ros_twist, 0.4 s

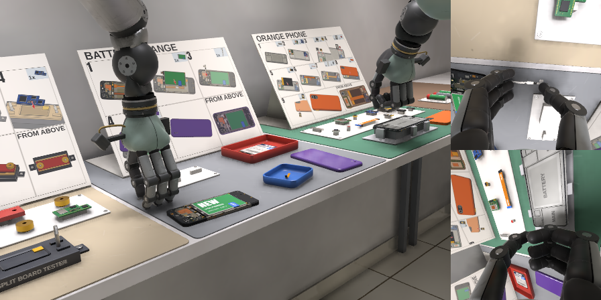R 517 -290 93, 50 -6 -86, -87 -1 -50, 0, tips 0 0 145, 23 11 108, 0 11 108, -23 11 108. L 486 338 17, -1 0 -100, 99 16 -1, 42, tips 0 31 145, 23 -27 146, 0 -29 147, -23 -29 146. Camera -276 615 318, 83 -48 -27, -51 -86 -6

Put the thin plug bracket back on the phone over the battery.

right_twist: {linear: {x: 0.000, y: 0.000, z: 0.000}, angular: {x: 0.00, y: 0.00, z: 0.00}}
right_gripper: {position: 0.000}
right_thumb: {thumb_x: 0.000, thumb_y: 0.000, thumb_z: 0.000}
right_index: {index_x: 0.000, index_y: 0.000, index_z: 0.000}
right_middle: {middle_x: 0.000, middle_y: 0.000, middle_z: 0.000}
right_ring: {ring_x: 0.000, ring_y: 0.000, ring_z: 0.000}
left_twist: {linear: {x: -0.002, y: 0.001, z: 0.010}, angular: {x: 0.00, y: 0.00, z: 0.00}}
left_gripper: {position: 0.027}
left_thumb: {thumb_x: 0.000, thumb_y: 0.000, thumb_z: 0.000}
left_index: {index_x: 0.000, index_y: 0.000, index_z: 0.000}
left_middle: {middle_x: 0.000, middle_y: 0.000, middle_z: 0.000}
left_ring: {ring_x: 0.000, ring_y: 0.000, ring_z: 0.000}
